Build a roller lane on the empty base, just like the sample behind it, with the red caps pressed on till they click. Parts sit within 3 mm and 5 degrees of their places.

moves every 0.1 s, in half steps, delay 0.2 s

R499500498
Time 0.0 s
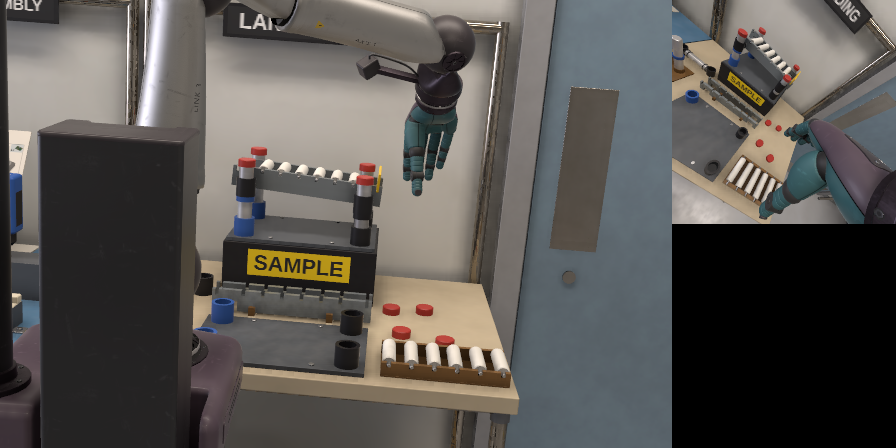C513 R532556570500600500501500600096t515488623i521606624m504606625r487607622l472604602e458489504

hold
Ri501500500r500489501l500498501
Ri502500500m501500500r500458494l502476507
Rm502500500r502437467l506446496
Rm502500500r503449447l507439468
Ri501500500r502476456l505461455
Rr501496479l501489465
Rl500501483
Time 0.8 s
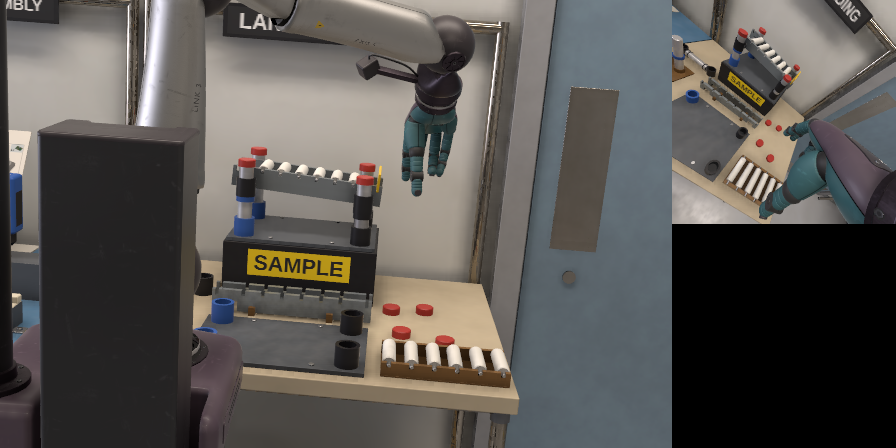C513 R532557570500600500501500600096t515488623i523606624m506606625r489543591l477550598e458489504

Rt500501500i500499500m500499500r500501495
R491490502t500512501i500485501m500488500r500501496l501500497
R475474508500502500500i500485501
R445472522500504500500t500514501i500487500m500488500
R411486535500508500500t500512500i500489500m500488500
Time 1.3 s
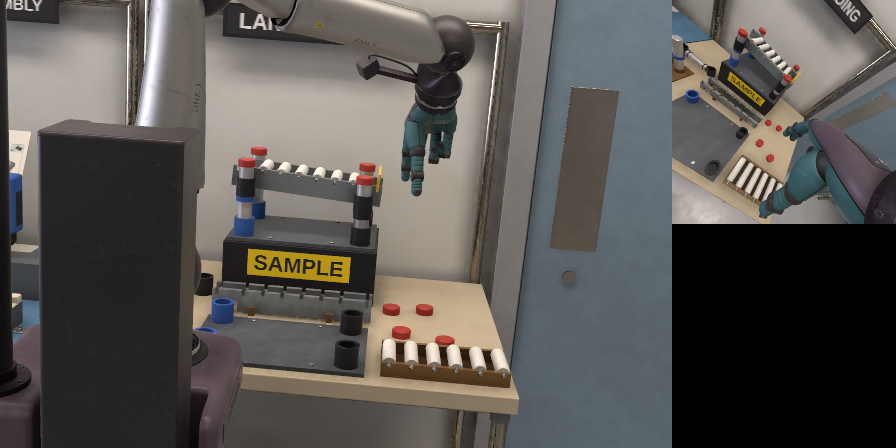C513 R532556570500600500501500600096t515491624i524601625m506603625r490540567l479539560e458489504

R383506546500510500500t500513500i500488500m500488500
R369524550500510500500t500513500i500488500m500488500
R366534550500510500500t500511500i500495500m500488500
R367540552500512500500t500503500i500495500m500495500
R367542552500512500500t500502500m500495500
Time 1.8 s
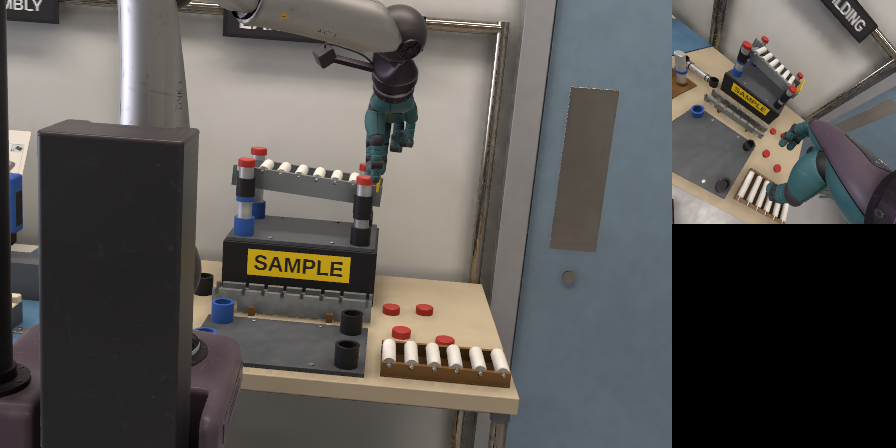C513 R512555578500600499506501600050t515514624i524577625m506581625r490540566l479539560e445489496

R367544552502512499500t500499500i500499500m500499500
R367544552502510499500t500508499i500497499m500495499r500500498l500500499
R367544552503510500500t500501500i500499500m500499500r500500499
R367544552501510502500t500507499i500496500m500496499r500500499
R367544552501510502500t500499500i500501500m500501500r500500501
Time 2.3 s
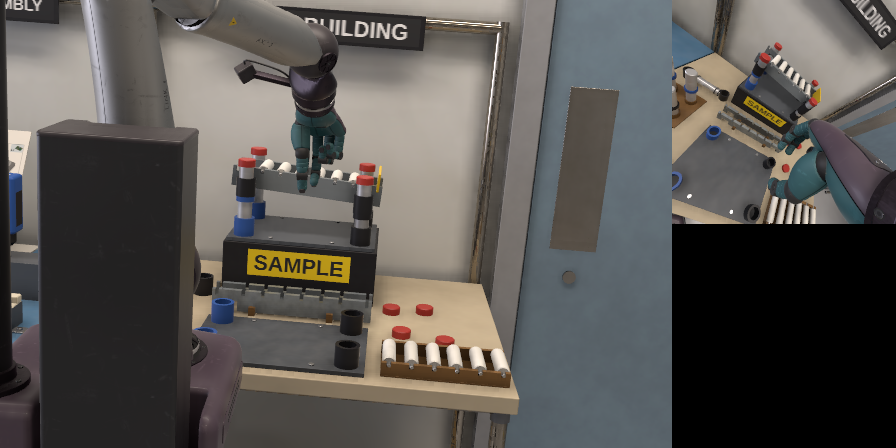C513 R488563587500600499514501599042t515518624i524574625m506575625r490540566l479539560e440489489

R367546552500510500500l500500501
R367546552501512502500
R367546552501512502500
R369546550501512502500
R370548552501510502500
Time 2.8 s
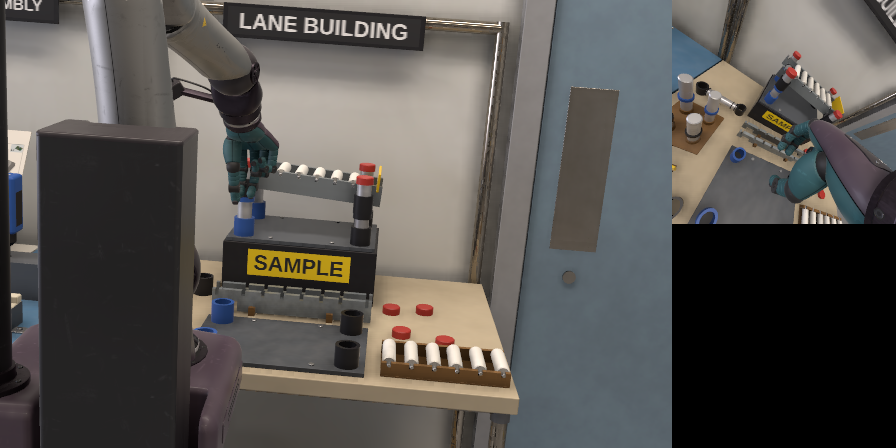C513 R461573598501600499521501598038t515520624i524574625m506574625r490540566l479539560e441489490

R373550552501510502500
R377556551503510500500e579514627
R386564546503512500500
R409566539
R440566526
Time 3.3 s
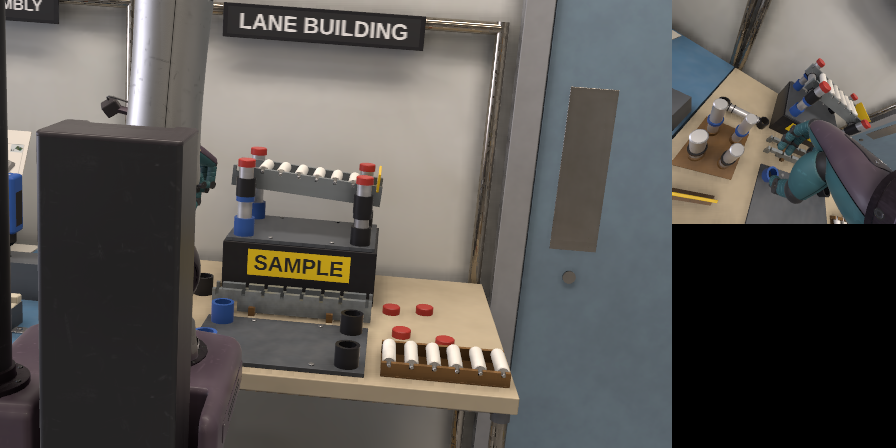C513 R433584609500600498528501596039t515520624i524574625m506574625r490540566l479539560e457490513

R468552512
R489532502501502502500
hold
hold
hold
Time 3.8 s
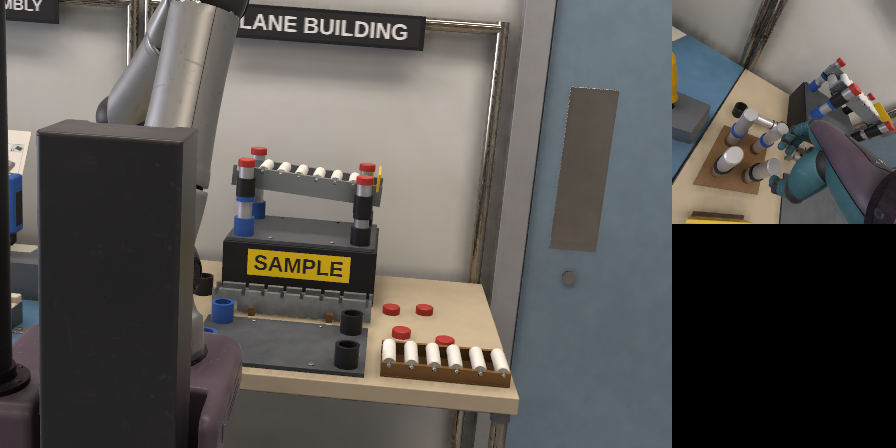C513 R422595614500600500532500595039t515520624i524574625m506574625r490540566l479539560e459494526

hold
hold
hold
R505496496
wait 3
R502502499
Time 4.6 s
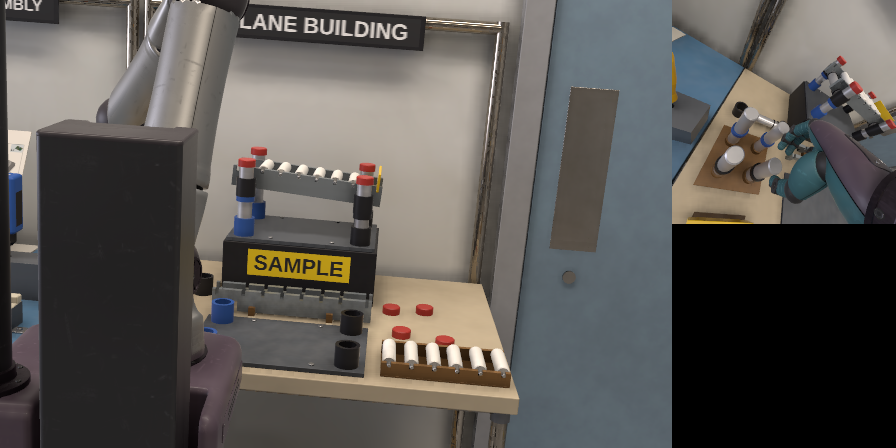C513 R423595614500600500532500595039t515520624i524574625m506574625r490540566l479539560e459494526

R503516497502500499500
R505532496
R505544496
R503546497
R503534497
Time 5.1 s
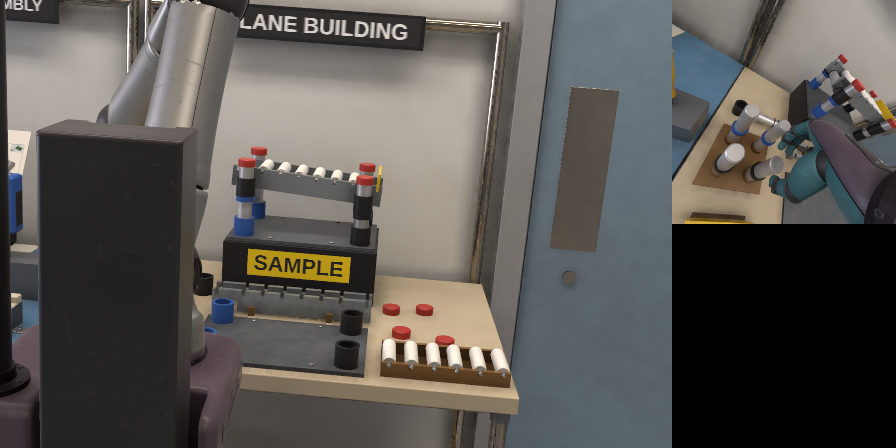C513 R423598613500600500532500595039t515520624i524574625m506574625r490540566l479539560e459494527

hold
hold
hold
hold
Rt500504500i500496500m500496500
hold
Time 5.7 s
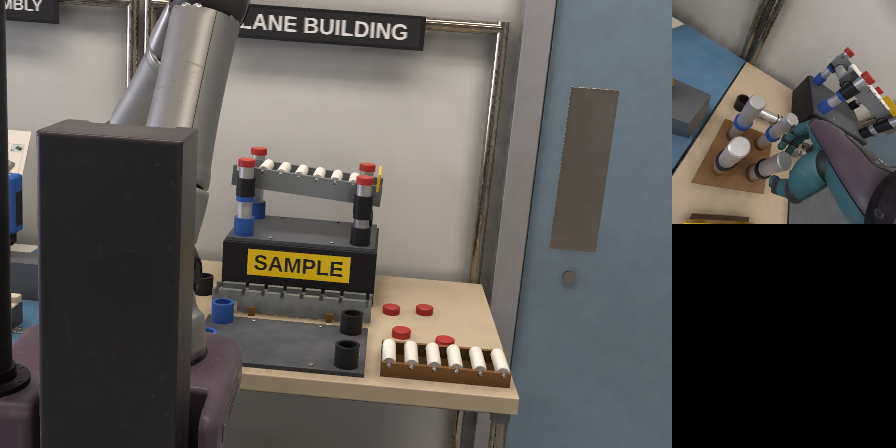C513 R424604613500600500532500595039t515520624i524574625m506574625r490540566l479539560e458495531

Rm500496500
Rt500503500i500496500m500496500
Rt500503500m500496500
Ri500497500m500496500
Rt500503500i500497500m500496500
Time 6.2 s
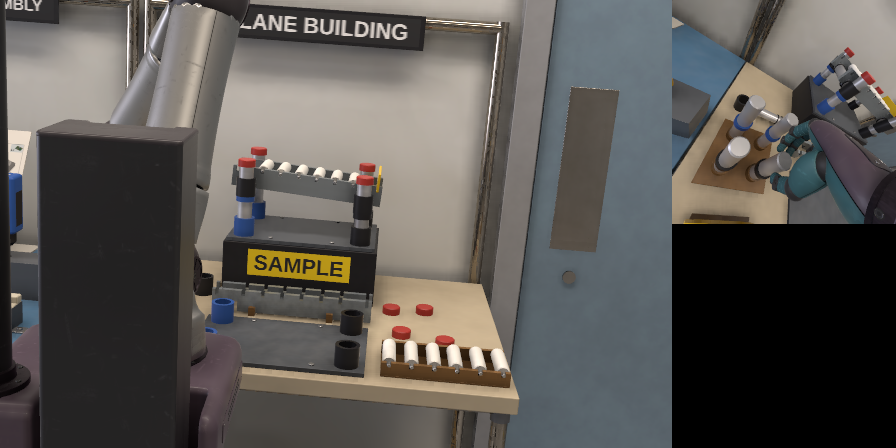C513 R424604613500600500532500595029t515524624i524569625m506568625r490540566l479539560e458495531

Rt500503500i500497500m500496500
Rt500503500i500497500m500496500
Rt500499500i500499500m500501500
Rt500505499m500499499r500500499l500500499
Rt501511497i499497499m500496498r500500497l501500497
R502494499t501515496i499495498m500493497
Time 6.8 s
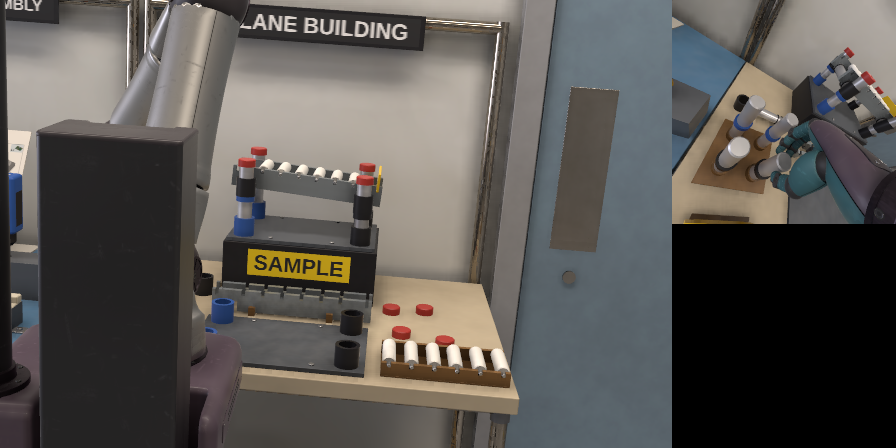C513 R424604613500600500532500595024t515526624i524565625m506565625r490540566l479539560e458495531

R502476499t501513497i499494499m500493498r500500497
R506456498i499493498r500500497l501500497
R523438496500498500500e509482450
R550430494500496500500r500500497
R588436492500492500500r500500497l500500498
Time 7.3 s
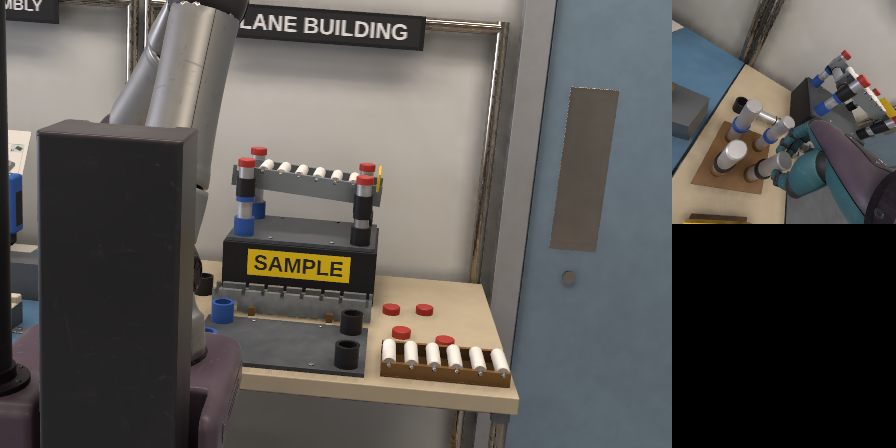C513 R424600613500600500532500595021t516529624i523565625m506564625r490540562l479539556e458495529

R618446490500490500500
R638460488500488500500
R648470490500488500500r500501498l500501498
R651478491502488499500e516496449
R652482489502488499500e531500462
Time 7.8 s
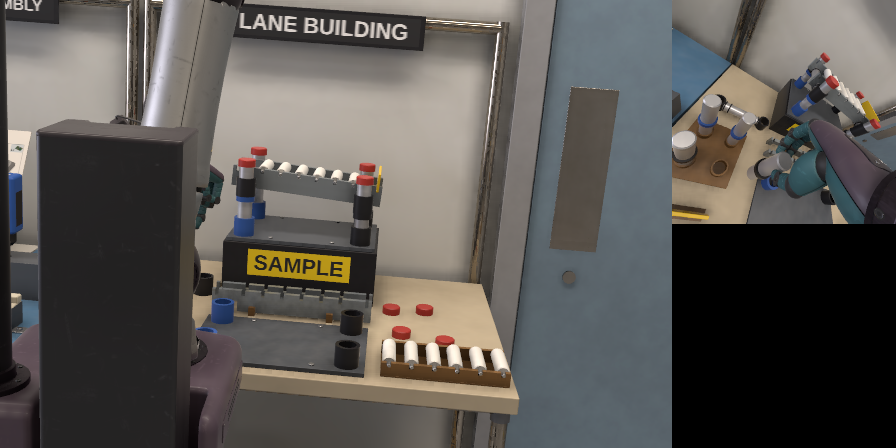C513 R443589612500600500526500596021t515528624i523565625m506563625r490540559l479539553e460490514

R654484488502488499500r499501499l500501499e549506468
R655484487502488499500
R655484487502488499500
R654484488500488500500r500502499l500501500
R653488487500486500500
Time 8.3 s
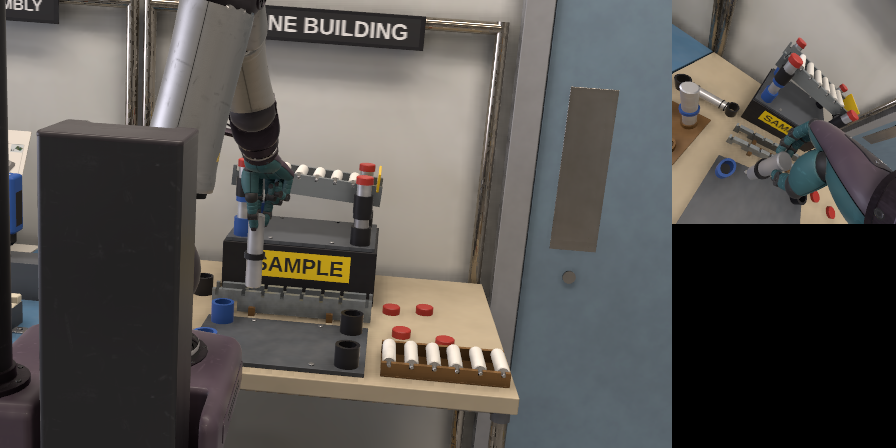C513 R474586610501600500518500598021t515528624i523565625m506563625r490541557l478541551e466491506

R650494486500486500500
R645506487502488499500e618554474
R635518488502490499500e612558479
R603534490500492500500e589552489
R566544493
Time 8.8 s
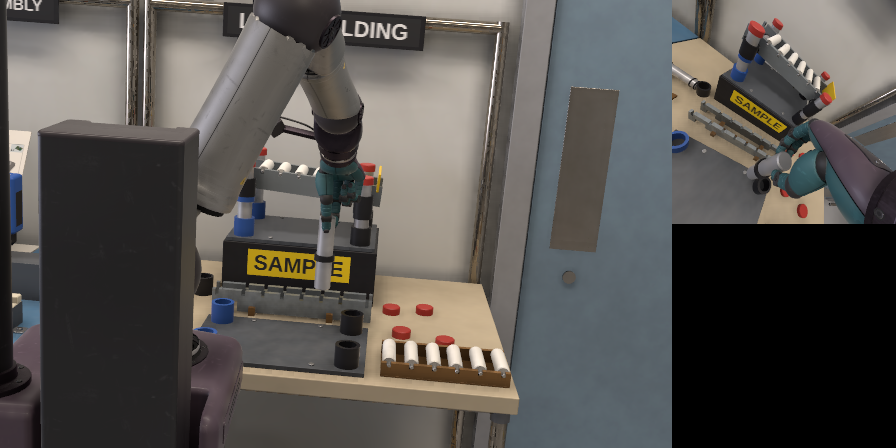C513 R506585608500600501509499600021t515528624i523565625m506563625r490543556l478542551e492500499

R530536495
hold
hold
hold
R499500498
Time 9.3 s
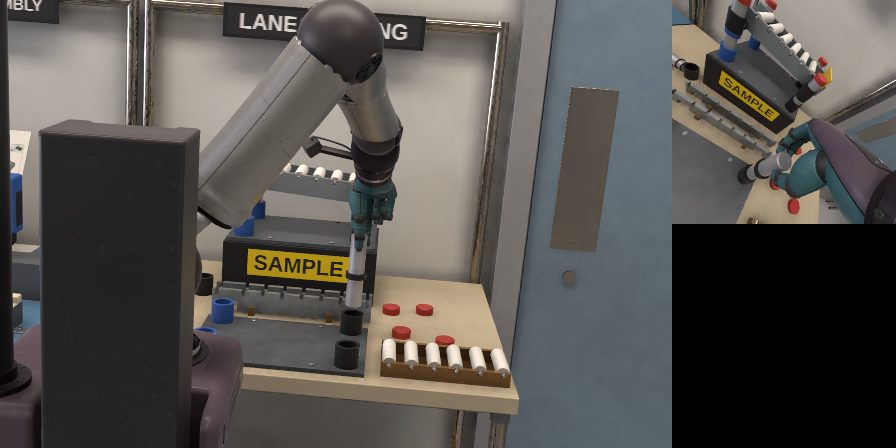C513 R515591607500600500507500600021t515528624i523565625m506563625r490543556l478542551e500505499

hold
R497504500
R494514500500500497500
R494524500
R496530501
R497524500
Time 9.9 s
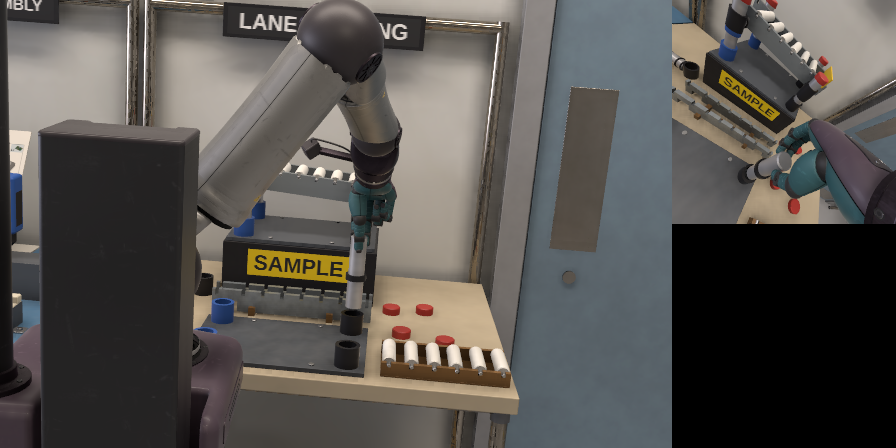C513 R515592607500600500507500600021t515528624i523565625m506563625r490543556l478542551e500505500

R499516498
hold
hold
hold
R499498498t500513497
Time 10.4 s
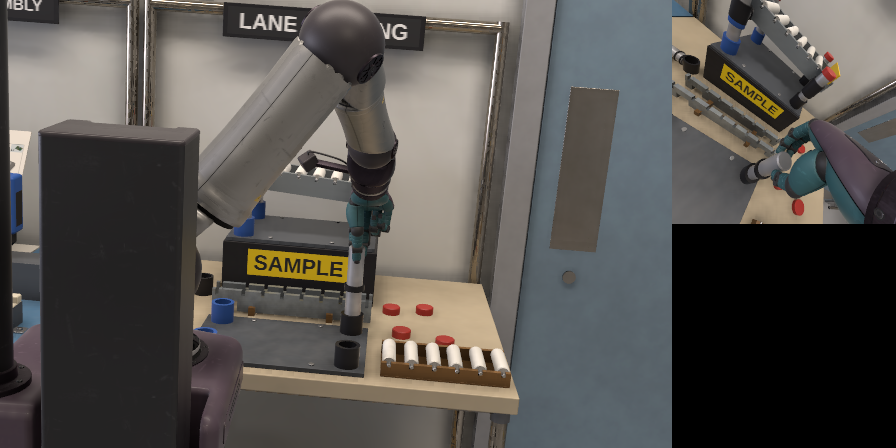C513 R514597608501600500507500600021t515528624i523565625m506563625r490543556l478542551e501506502

hold
hold
R497498500
R496498498
hold
hold
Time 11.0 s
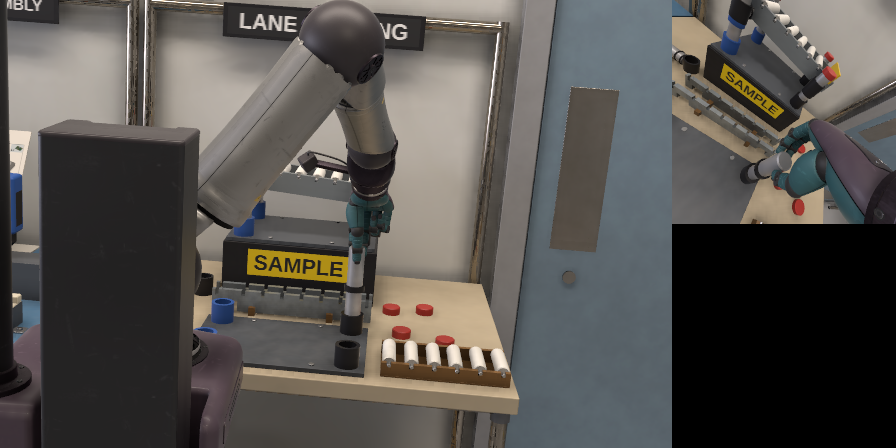C513 R514597608501600500507500600021t515529624i523565625m506564625r490543556l478542551e501506502

hold
R499514498
R499528498
R499540498
R497536500
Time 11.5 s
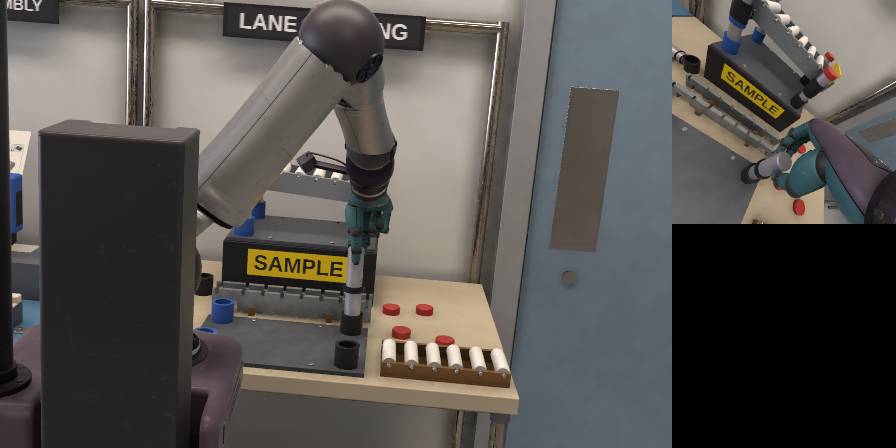C513 R514598608501600500507500600021t515529624i523565625m506564625r490543556l478542551e501506502

R499526498
hold
hold
R497502497
hold
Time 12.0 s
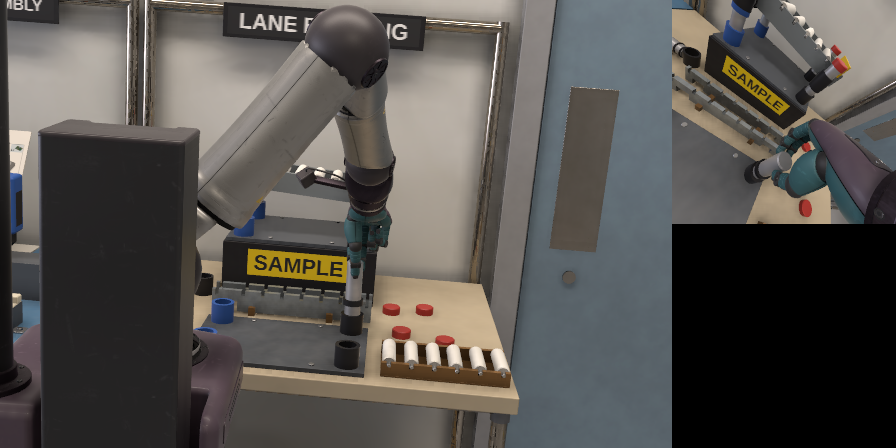C513 R514603608501600500507499600021t515529624i523565625m506564625r490543556l478542551e502507504

hold
Rt501506499i500497500m500497499
R499502498t500501500i500499500m500499500
Rt500498500i500502500m500502500
Rt500496500i500504500m500504500
R499500498t500492500i500510500m500511500r500499502l500499501
Rt500492500r500497503l501498505
Rt500495500i500504500m500506500r500498506l500499503
Rr500499504l501498504
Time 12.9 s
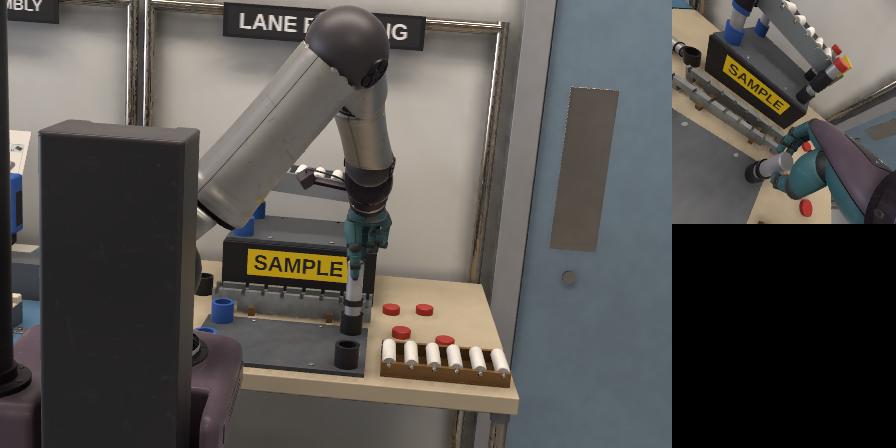C513 R514604608501600500507500600034t515522625i524572625m506571625r490542557l478541552e502507505

Rl501498503
Rr500500502
R499486498r500500502l500500502
R499462498i500501500r500500502
R482442500r500500502l500500501
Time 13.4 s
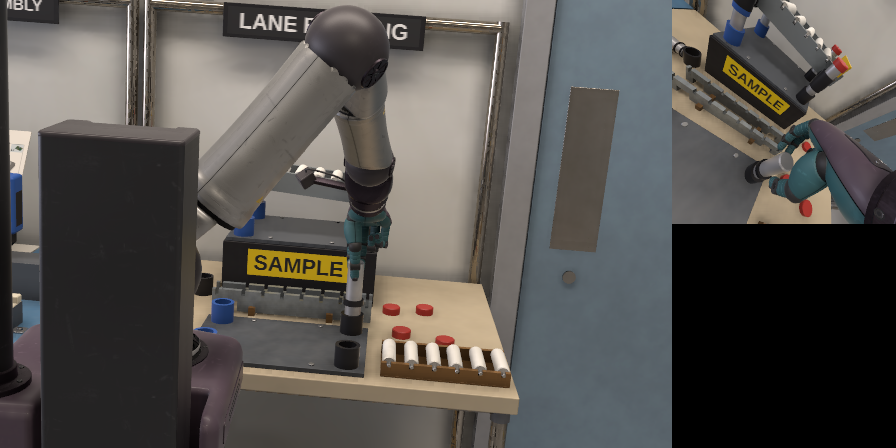C513 R514604608501600500507500600040t514519625i524574625m506575625r490540562l479538557e502507505

R450430501500502500500r500500502l500500502
R412434502500506500500r500500502
R381448506500508500500
R362466506500510500500e393446517
R353480508500510500500
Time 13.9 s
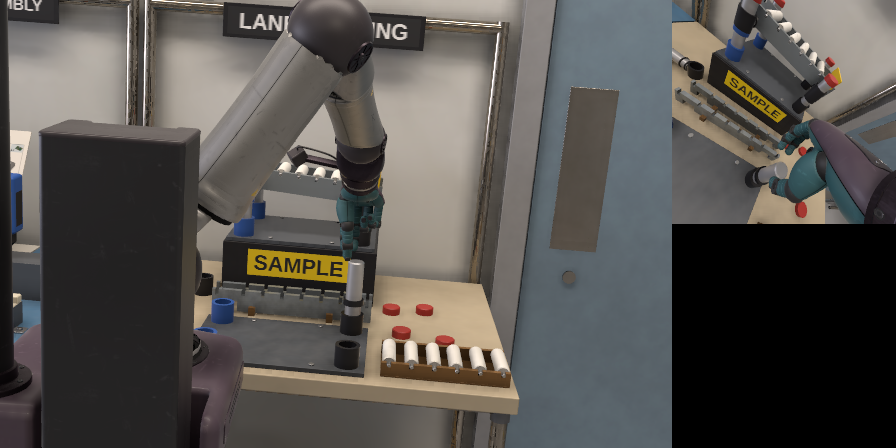C513 R506592608502600500508499600041t514519625i524575625m506575625r490540566l478539560e491499503

R352488507498510501500
R352490507498510501500
R352492507500510500500
R353492508501510502500
R352492507501510502500
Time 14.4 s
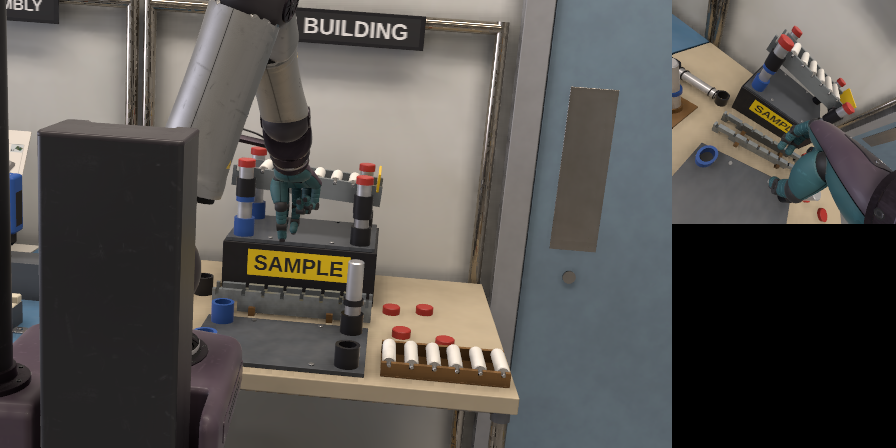C513 R480589610501600500515500599041t515519625i524575625m506575625r490540566l478539560e473492506

R353492508501510502500
R352494507500510500500
R353494508500510500500e486504536
R353494508501510502500e495508546
R355496507501510502500
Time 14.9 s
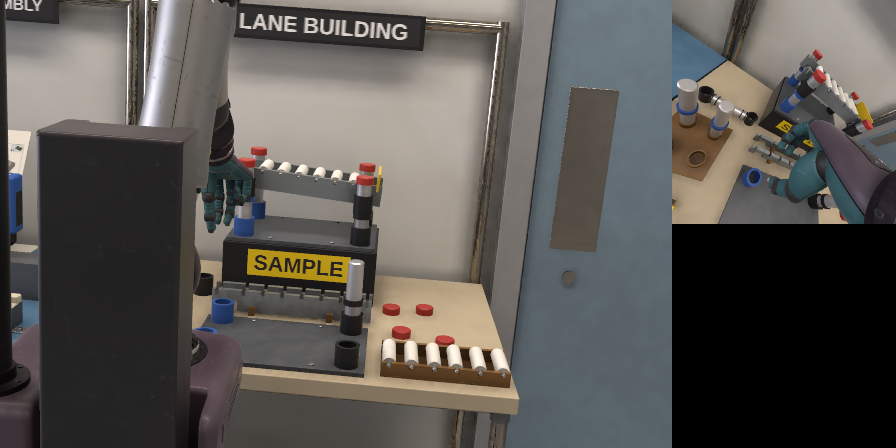C513 R450588612501600500521500598041t515519625i524575625m506575625r490540566l478539560e459490510

R355500507501510502500
R356508506501510502500
R371524507501510502500
R392548504
R426566503500506500500
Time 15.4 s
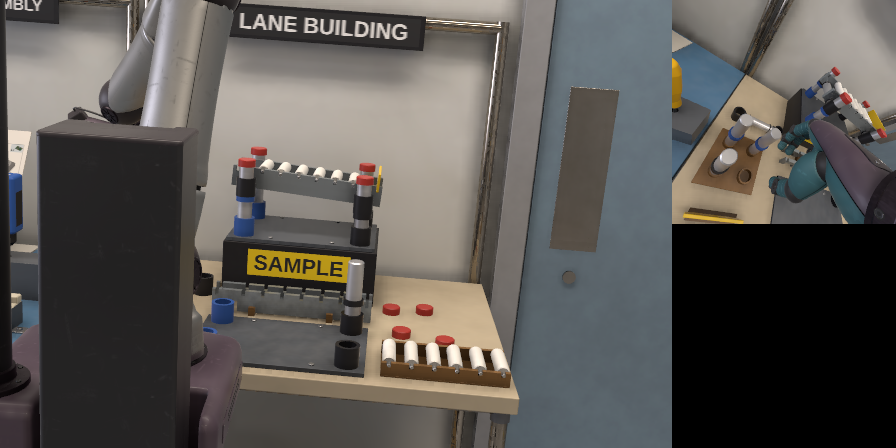C513 R418588614501600500529500596041t515519625i524575625m506575625r490540566l478539560e456493525

R457574500e484530573
R483568499
R497552497
R502534496
hold
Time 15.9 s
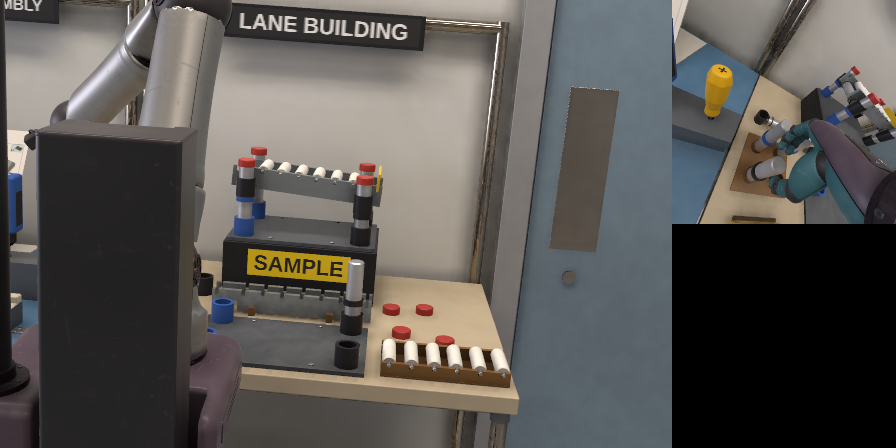C513 R405601615501600500532500595041t515519625i524575625m506575625r490540566l478539560e452498539

hold
hold
R502500499
hold
hold
R504498499
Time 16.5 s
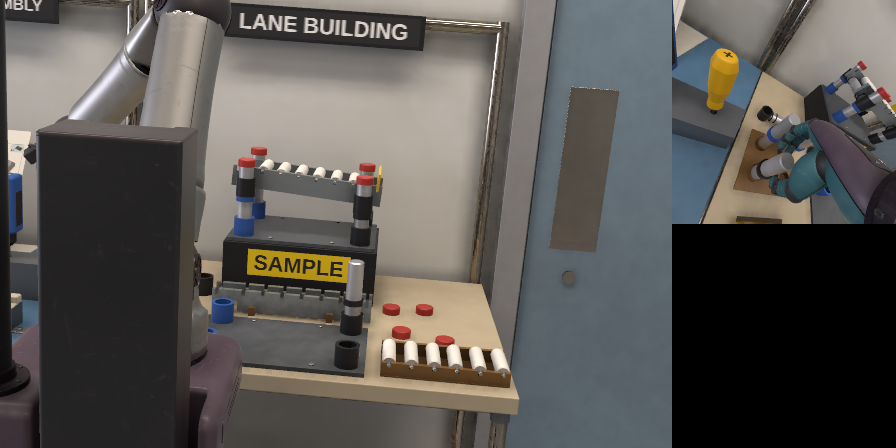C513 R405604614501600500532500595041t515519625i524575625m506575625r490540566l478539560e452499540

R507498499
hold
R507498499
hold
R503498497
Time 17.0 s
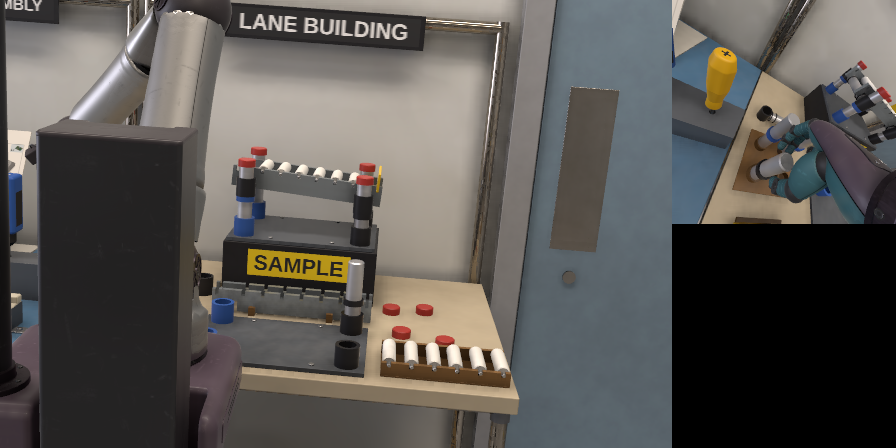C513 R406604615501600500532500595041t515519625i524575625m506575625r490540566l478539560e452499540

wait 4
R503498497
hold
hold
R503500497t500506500i500495500m500495500
hold
Rm500495500
R503498497t500505500i500495500m500495500
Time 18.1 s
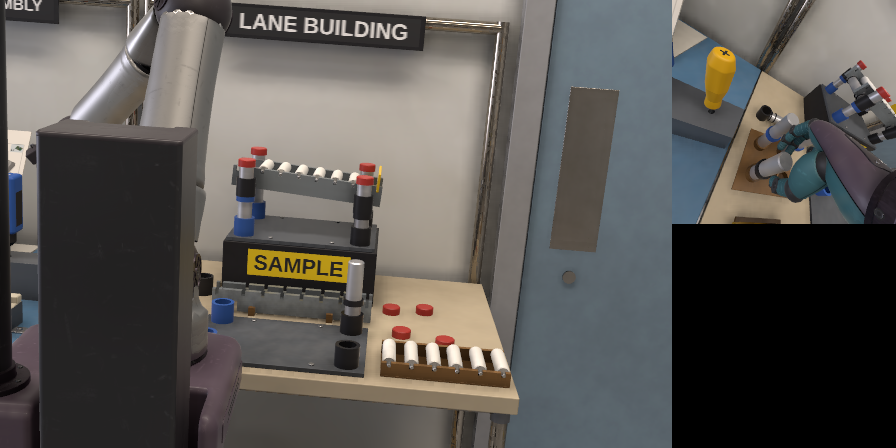C513 R406604615501600500532500595036t515521625i524572625m506572625r490540566l478539560e452499540

Rt500505500m500495500
Rt500505500i500495500m500495500
Rt500505500i500495500m500495500
Rt500501500i500499500m500499500
Rt501507498i499498499m500498499r500500499l501500499
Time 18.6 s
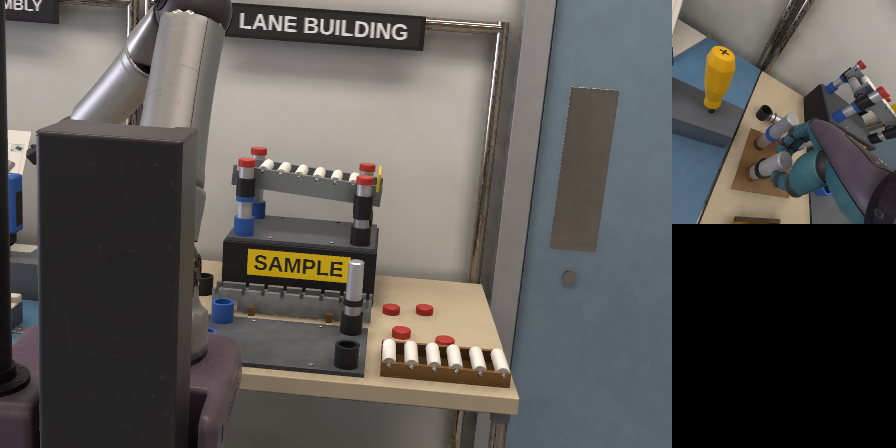C513 R406604614501600500532500595023t515527625i524566625m506565626r490540566l478539560e452499540

Rt501513496i499496498m500496497r500500497l501500497
Rt502516495i499494498m500494497
Rt501514496i499493498m500493497r500500497l501500497
R502486499i499492498r500500497l501501497
R502466499
R513446494r500500497l500500498
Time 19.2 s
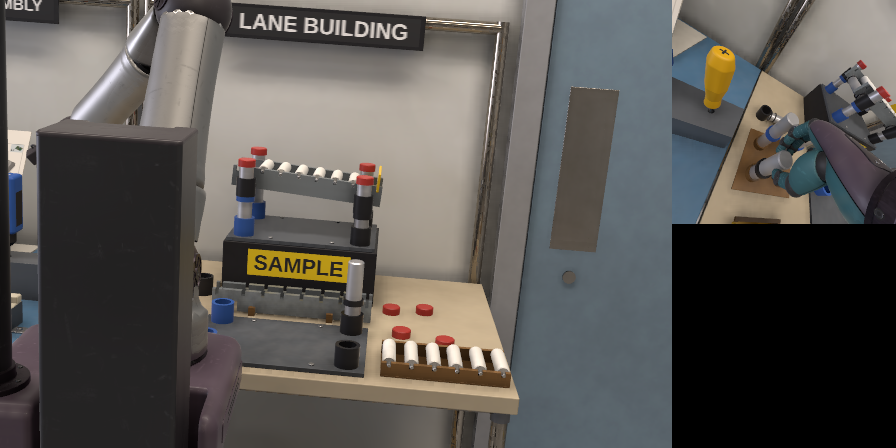C513 R406604614501600500532500595021t515530624i524566625m506565625r490540563l479539557e452499540

R534432484500498500500r500500497l500500498
R564432473500496500500
R595442460500492500500
R620458449500490500500r500501498l500501498
R633470443500490500500
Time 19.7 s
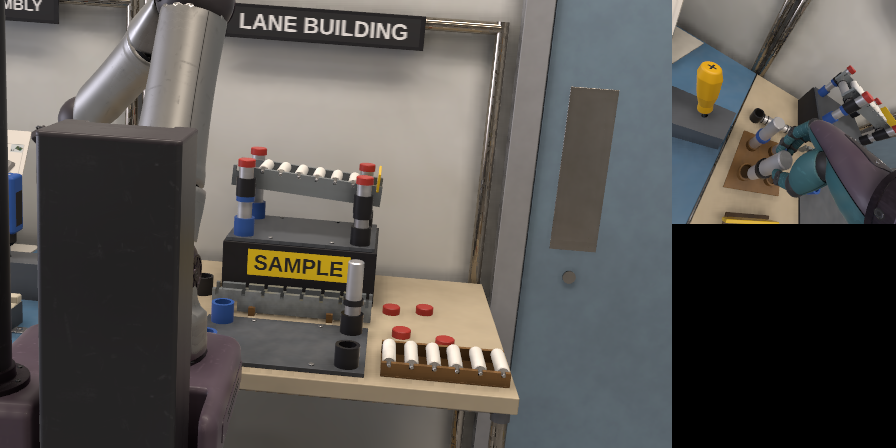C513 R412593612501600500531500595020t515530624i524566625m506565625r491540558l479539553e455493526

R636478440500490500500
R639484440500490500500r499501499l500501499
R639486440500490500500
R640486442502490499500
R640486442502490499500r500502499l500501500
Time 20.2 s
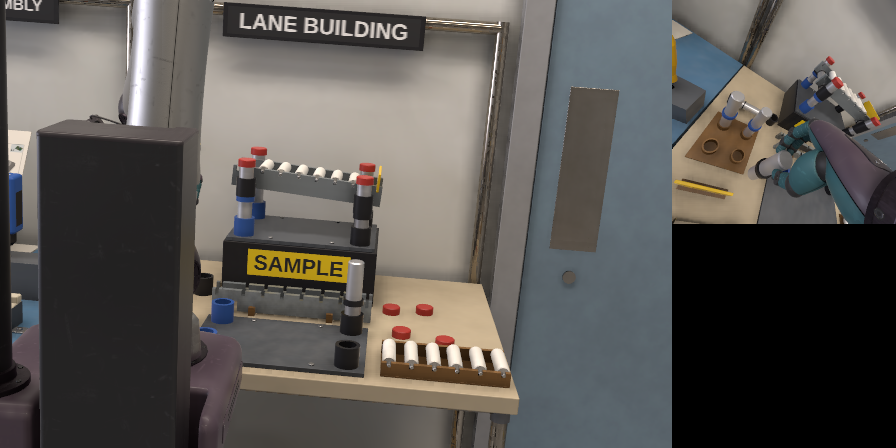C513 R435589602501600500524500597020t515530624i524566625m506565625r490541557l479541551e452489503

R640486442502490499500
R640486442500490500500
R639486440500490500500
R639488440500490500500
R639490440502490499500
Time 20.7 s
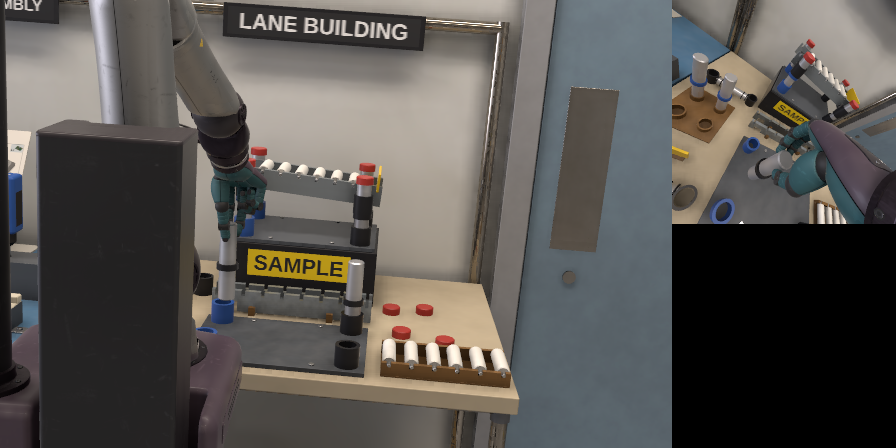C513 R463586590501600500518500598020t515530624i524566625m506565625r490543556l478542551e442489489

R639492440500490497500
R637496441500488497500
R636504443499488498500
R631514444499490498500
R611528454500492500500
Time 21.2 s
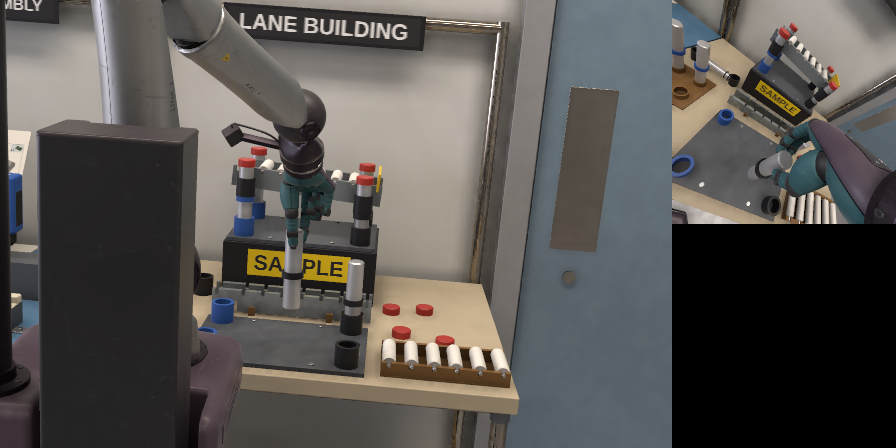C513 R491584579501600500512500599020t515530624i524566625m506565625r490543556l478542551e444489491

R577542467
R544544480
R518530490500498497500
hold
hold
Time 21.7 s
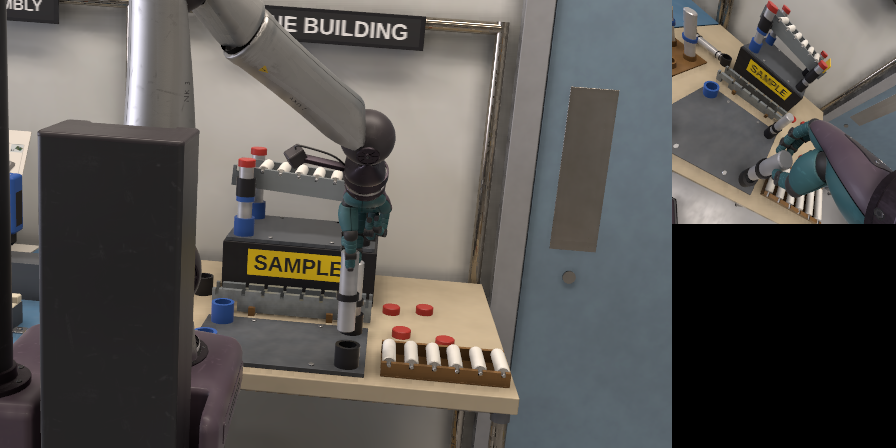C513 R511590571500600500507500600020t515530624i524566625m506565625r490543556l478542551e452489503

hold
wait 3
R498500501
hold
hold
hold
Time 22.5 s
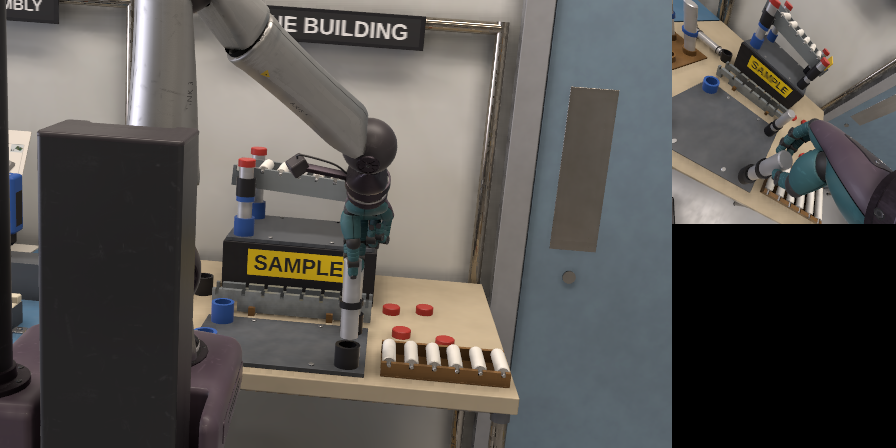C513 R512592570502600500506499600020t515530624i524566625m506565625r490543556l478542551e453489504

hold
R503510497503500503500
R505520496504500505500
R505528496
R503528497
hold
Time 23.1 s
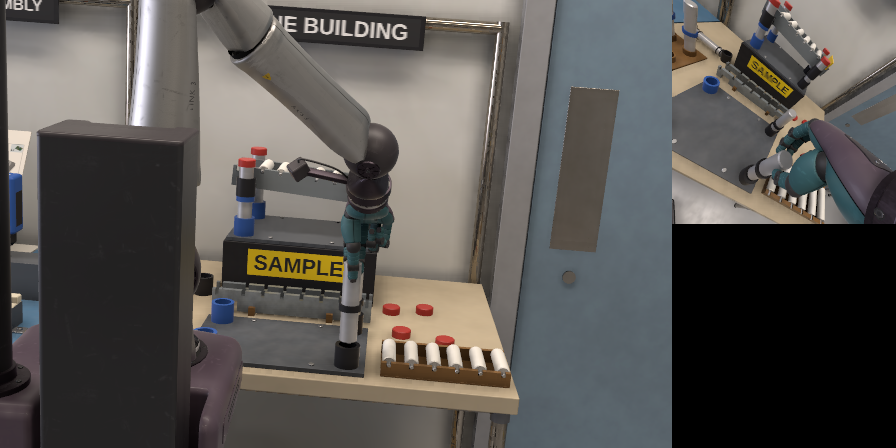C513 R512594570500600502506498600020t515530624i524566625m506565625r490543556l478542551e454489505

R499510498
hold
hold
hold
R500514497
R500530497
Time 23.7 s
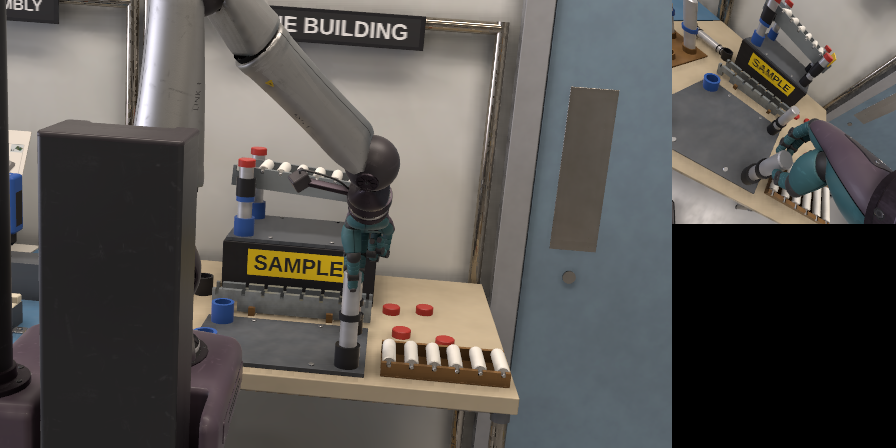C513 R512597570500600502506498600020t515530624i524566625m506565625r490543556l478542551e456489507

R500540497
R500538500
R500526500
hold
hold
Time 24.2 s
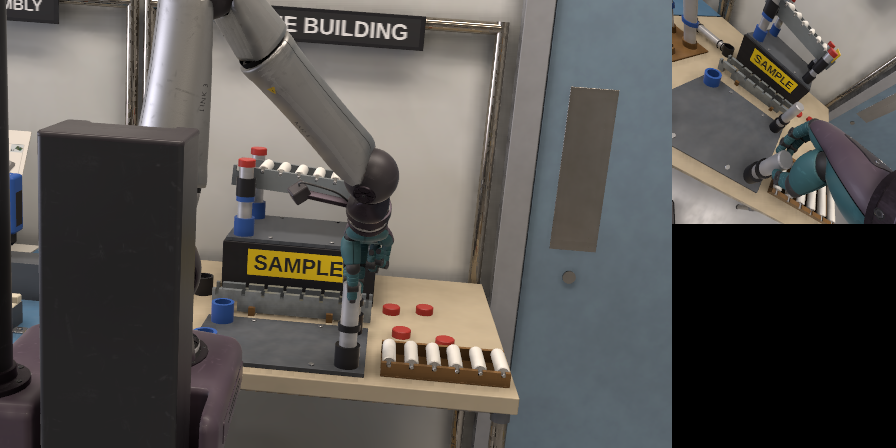C513 R512602570500600502506498600020t515530624i524566625m506565625r490543556l478542551e459490510

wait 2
Rt500506498i499496499m500497499
Rt501500500i500499500m500499500
Rt500498500i500502500m500502500
R499500498t500496500i500505500m500505500
Rt500491500i500509500m500509500r500499502l500499501
Ri500508500m500508500r500496503l501498505
